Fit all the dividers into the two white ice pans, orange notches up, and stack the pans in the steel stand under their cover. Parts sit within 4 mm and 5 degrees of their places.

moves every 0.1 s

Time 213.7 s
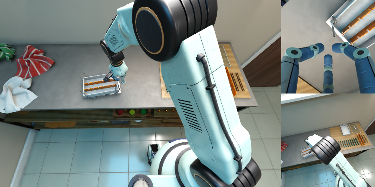C565 R479658345499600500451500587018t500483646i515509646m486508646e517537296

R555500503500489500500
R554500502499489500500
R554500502499490499500
R555500502500489499500
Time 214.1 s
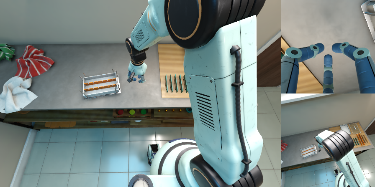C565 R503658346499600499437500578018t500483646i515509646m486508646e529531296

R554500502500489499500
R554500502500489499500
R554500502500489500500
R554500502500489500500
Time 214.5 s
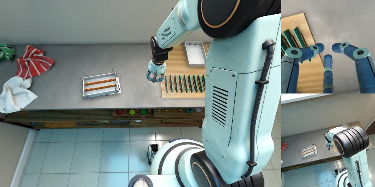C565 R528658347499600500425499566018t500483646i515509646m486508646e541527297

R554500502500489499500
R554501502500489499500
R554500502500489499500
R554500502500489499500
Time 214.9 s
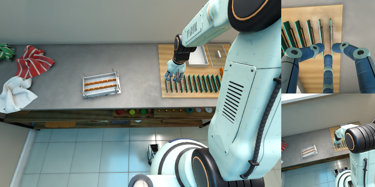C565 R549658348499600499416500554018t500483646i515509646m486508646e553526297

R554500503500489500500
R555500503500489500500
R555500502500489499500
R554501502501489499500
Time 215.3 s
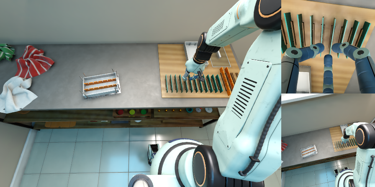C565 R576658349499600500407499537018t500483646i515509646m486508646e565527298

R554501503501489499500
R554500502500489499500
R554500502500489499500
R554500502500489499500
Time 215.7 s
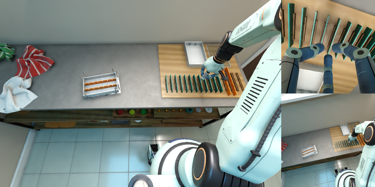C565 R600659350499600500402499520018t500483646i515509646m486508647e577529299

R554501503500489499500
R555503503500489500500
R553507502500489500500
R545517501501491499500
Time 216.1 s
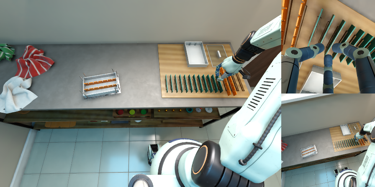C565 R624661351499600500400499504018t500483646i515509646m486508646e589536300

R535526501501493499500
R520526501500496499500
R506521501
R500511500
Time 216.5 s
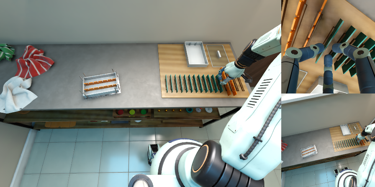C565 R631671351500600500400500499018t500483646i515509646m486508646e596545304

R499503500
hold
hold
R500506500
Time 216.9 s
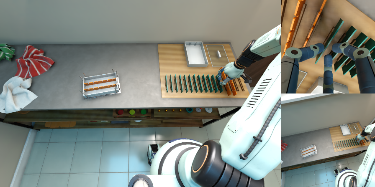C565 R631672352500600500400500499018t500483646i515509646m486508647e596545304

R499511500500499500500
R499513501
R500511501t500505500i497498500m504498500
R500508500
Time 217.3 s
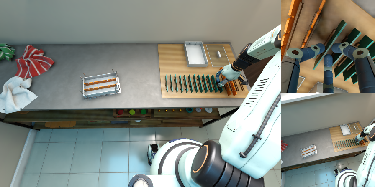C565 R631677352500600500400500498014t500485647i513508646m487507647e597548306

Rt500505500i497498500m504497500
Rt500505500i497498500m504497500
Rt500505500i497498500m504497500
Rt500500499i496498501m501500500
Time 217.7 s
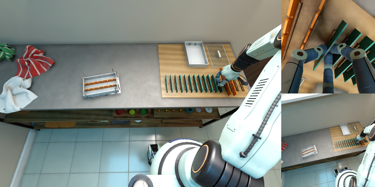C565 R631677352500600500400500498006t500490647i511506647m491506648e598549306

Rt500499499i496498500
Ri495497499
R500499500i495496499
R500492500t500511494i487492491m514491491
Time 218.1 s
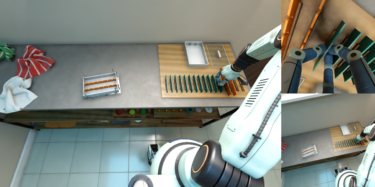C565 R631677352500600500400500498005t500488647i507505647m491506647e598549306

R500483500t500522487i477486480m526484479
R496469499t500528480i470481469m533481469
R490458499t500527482i470482470m531482471
R475459499501499500500t500526483
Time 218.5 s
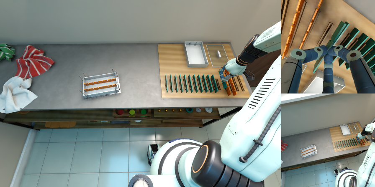C565 R629664352500600500400500498000t500491645i505503645m495504645e593540302

R461470499i470482471
R452481499500499500500
R447490499
R446496498500498501500
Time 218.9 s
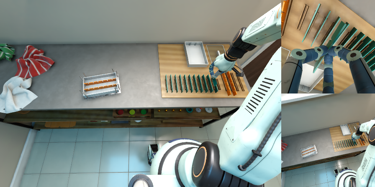C565 R609655351501600501400501496000t500491645i505504645m495504645e581529297

R446499498
R446500498500499501500
R446500498500498501500
R446500498500498501500
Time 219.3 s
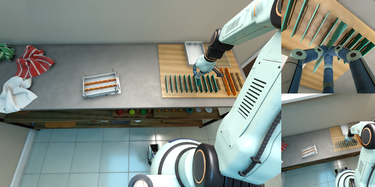C565 R582654350500600502400500493000t500491645i505504645m495504645e570525295

R446500499
R446500498501499501500
R446500498501498501500
R446500498
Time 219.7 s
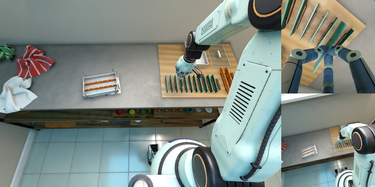C565 R558655349500600503400500491000t500491645i505504645m495504645e558523294

R446500498500499501500
R446500498501498501500
R446500498
R446500498500499501500
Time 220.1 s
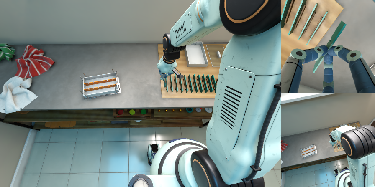C565 R534654348500600504401500489000t500491645i505504645m495504645e547523293

R446500498500499501500
R446500499501498501500
R446500499
R446500498501498500500
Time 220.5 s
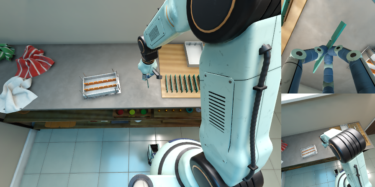C565 R510654347499600505401500487000t500491645i505504645m495504645e536526293

R446500498
R445500498500499501500
R446500499500498501500
R446500499501498501500
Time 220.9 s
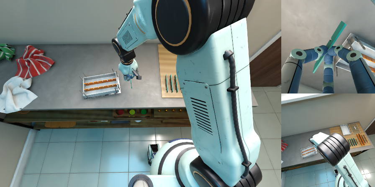C565 R485654346500600505401500484000t500491645i505504645m495504645e524530293

R446500498
R446500498501499501500
R446500498501498501500
R447500498
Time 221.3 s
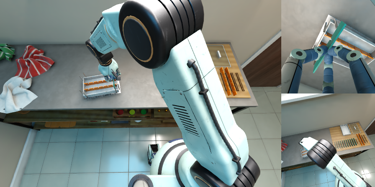C565 R461654345499600506402500482000t500491645i505504645m495504645e512537293

R447500499501499501500
R446500499501498501500
R445500498
R445502498501499501500
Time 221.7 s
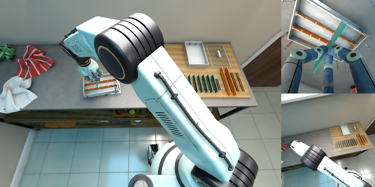C565 R440654344499600507402500481000t500491645i505504645m495504645e499549292

R448506499501498501500
R459516499
R472526499
R485526500
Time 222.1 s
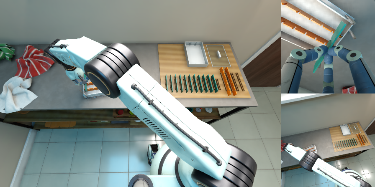C565 R422661343499600507402500479000t500491645i505504645m495504645e488566292

R495520500
R500511500
hold
hold
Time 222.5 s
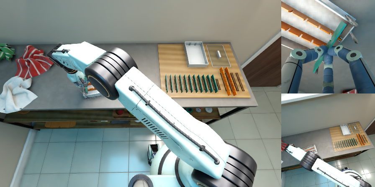C565 R421667343498600507402500479000t500491645i505504645m495504645e487570292

hold
R500501501499500500500
R501501501498500500500
R502502501498500500500
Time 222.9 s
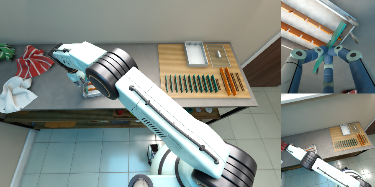C565 R421667343498600506402499479000t500491645i505504645m495504645e487570292

R501502500498501500500
R500503500
R500504500
R500505500
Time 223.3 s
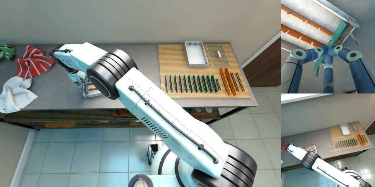C565 R421668343498600504402499480000t500491645i505504645m495504645e487572293

R500505500
R500505499
R501505499499500500500
R500507500498500500500
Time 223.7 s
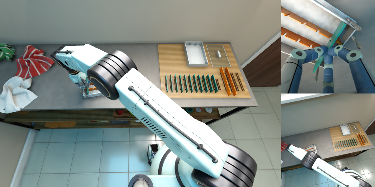C565 R421671343498600503402499480000t500491645i505504645m495504645e486573293

R500509501496500499500
R500510502495500499500
R499509502496500499500
R499505501498500500500
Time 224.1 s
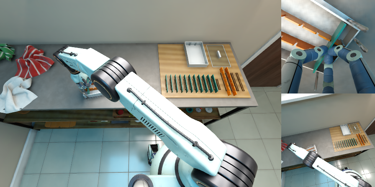C565 R421675343500600497402499480000t500491645i505504645m495504645e486581295

hold
hold
hold
R500502500t500518489i477486481m523486482
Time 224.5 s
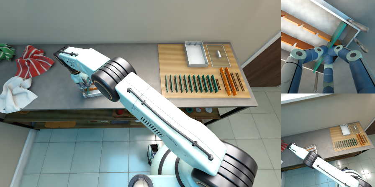C565 R421675344499600497402499480000t500491645i505504645m495504645e486582295

R500504500t500506498i493496496m507496496
R500504500t500499500i501501500m499501500
Rt500497500i503501500m497501500
R500497500t500497499i503501499m497501499
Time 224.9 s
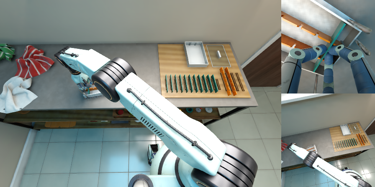C565 R421676343499600497402499480005t500488646i507505646m492506645e486582295

R500493500t500501499i499499499m501499499
R500488500t500497500i505503500m496502500
R501482500t500496501i506503501m495502501
R508471500t500495501i506503501m494503501
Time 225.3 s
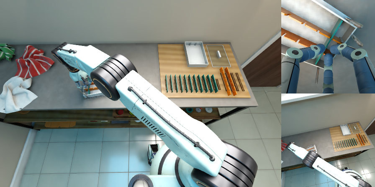C565 R421671344499600497402498480011t500485646i511507645m489507645e486578295

R518465500t500498501m496502501
R533471501500501499500i502501501m498501501
R546482502
R552491502499501500500
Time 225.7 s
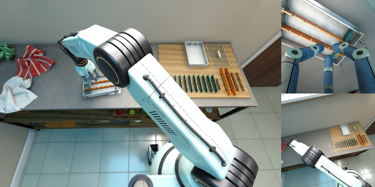C565 R435659344499600498402499481018t500483647i514509647m486509646e495559295

R554497502499502500500
R554499502500502499500
R554500501
R554500501500501499500
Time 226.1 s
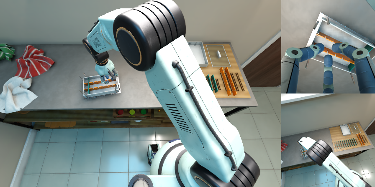C565 R462658345499600498401499483018t500483647i514509647m486509647e508544296

R553500502500502499500
R554500502
R554500501500501499500
R554500501500502499500
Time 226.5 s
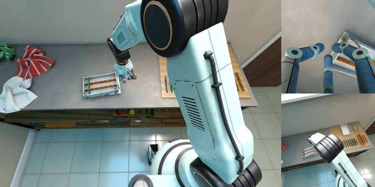C565 R486658346499600498401499486018t500483647i514509647m486509647e520536297

R554500502
R553500502500501500500
R553499502500502500500
R554500502
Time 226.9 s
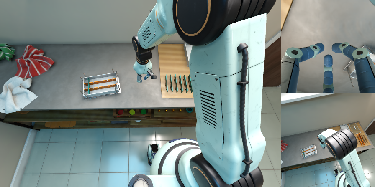C565 R509658347499600498401499488018t500483647i514509647m486509647e532530297

R554500502500501499500
R553500502500502499500
R553500501
R554500501500501499500
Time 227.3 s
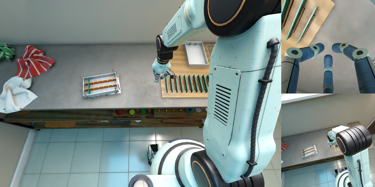C565 R530658348499600498401499490018t500483647i514509647m486509647e544527297

R554500502500502499500
R554500502
R554500502501501499500
R553500502501501499500
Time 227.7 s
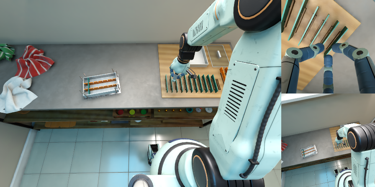C565 R554658349499600499400499492018t500483647i514509647m486509647e556526297

R553500502500502499500
R553501502
R553501502500502499500
R553500501
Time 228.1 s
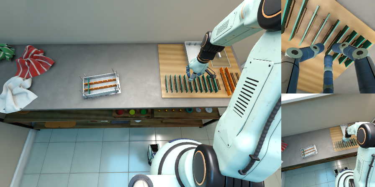C565 R581658350499600499400499495018t500483647i514509647m486509647e567527298

R554500502501501499500
R553500502501501499500
R553501502500502500500
R553503502500502500500
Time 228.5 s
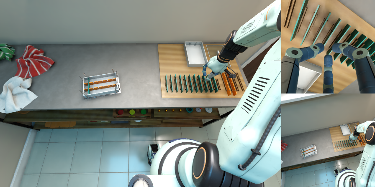C565 R605659351499600500400499497018t500483647i514509647m486509647e579531299

R552507502
R544517502501501499500
R534527501
R519527501500501499500
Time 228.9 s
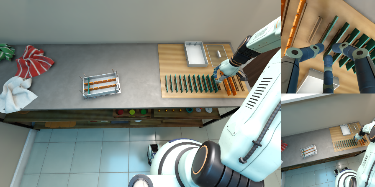C565 R622666351499600500400499498018t500483647i514509647m486509647e590539302

R507521500
R500511500
hold
hold
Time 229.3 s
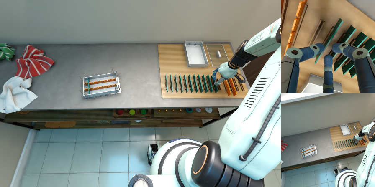C565 R623671352500600500400500499018t500483647i514509647m486509647e592543305

R500500500
R500501500
R500505500
R500510500500499500500
R500513501
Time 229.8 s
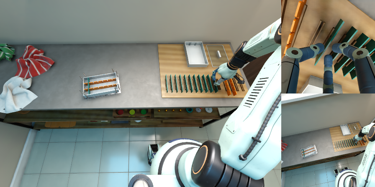C565 R623674352500600500400500498018t500483647i514509647m486509647e593544305

R500512500t500505500i496497500m504497500
R500508500
Rt500506500i495497500m505497500
Rt500505500i495497500m505497500
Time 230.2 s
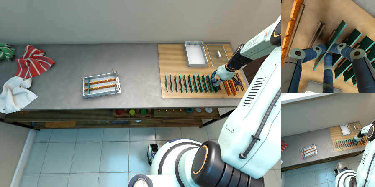C565 R623677352500600500400500498009t500488647i511506647m489506647e594546307

Rt500506500i495497500m505497500
Rt500500499i494496499m501499499
Rt500507496i492495495m508495495
Rt500518489i480487485m521487485
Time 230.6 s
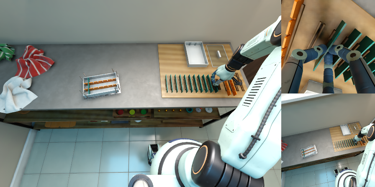C565 R623677352500600500400500498003t500489647i506505647m492505647e594546307

R500499500t500528482i472482473m530482474
R500492500t500529479i470481469m531481470
R500483500i470481470m531481470
R496469500t500528480i469481469
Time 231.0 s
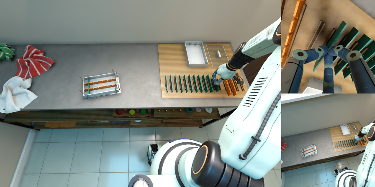C565 R623675352500600500400500498000t500492646i505504646m495504645e593544305

R490459500
R477461499500499500500t500527481i470481470
R462469498
R453480499500499500500
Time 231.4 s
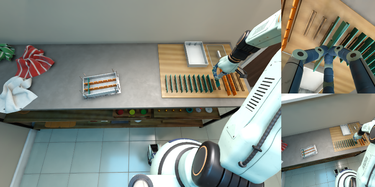C565 R613657351500600501400500497000t500492646i505504646m495504645e584532299

R448490499500498500500
R447497499500498501500
R447499499
R447499499500499501500
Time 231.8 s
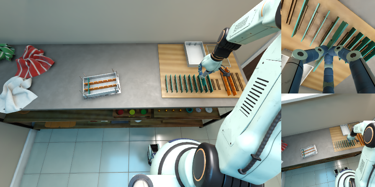C565 R590655351500600501400500495000t500492646i505504646m495504645e572526296

R447500498500498501500
R447500498
R446500499500498501500
R446500499
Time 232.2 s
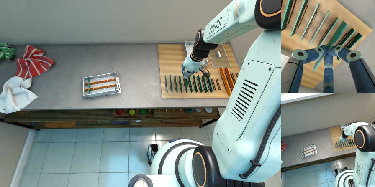C565 R566655350500600501400500492000t500492646i505504646m495504645e561524295

R447500498501499501500
R448500498501499501500
R447499499500498501500
R446500499
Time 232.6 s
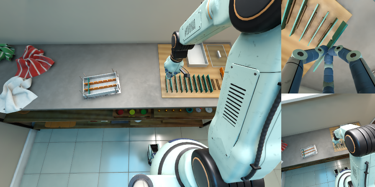C565 R542654349500600502400500490000t500492646i505504646m495504645e550524294

R446500499500499500500
R447500498501498501500
R447500498
R447500498500499501500
